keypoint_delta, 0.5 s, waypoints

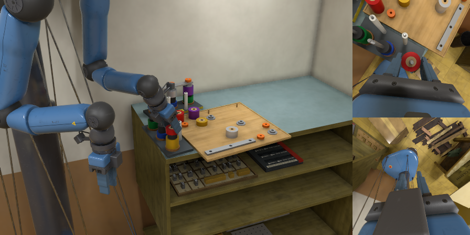R -203 684 915, 0 100 0, -35 0 -94, 30. L -23 700 1296, 35 87 34, 70 0 -71, 49. Base. Camera 808, -1 46 89, 100 1 0

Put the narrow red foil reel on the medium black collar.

L500501500508501492492501509 B500500500
